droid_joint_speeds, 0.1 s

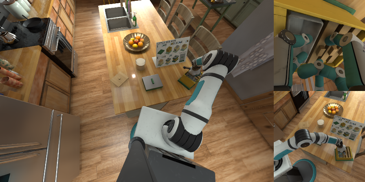R joints 13 62 77 -37 27 84, 735 -220 137, 24 -34 -91, 35 -84 40, 42, tips 0 -35 147, 29 -9 147, -13 -17 93, -18 25 147, -33 -11 147. Torso joints 964. Base. Camera 2 203 968, 40 12 -91, 29 -96 0

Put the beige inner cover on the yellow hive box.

[0.00, -0.12, 0.06, 0.08, 0.05, -0.09, 0.74, 0.000, 0.000, 0.000, 0.000, 0.000, 0.000, 0.000, 0.000, 0.000, 0.000, 0.000, 0.000, 0.000, 0.000, 0.000, 0.000, 0.000, 0.000, 0.00]
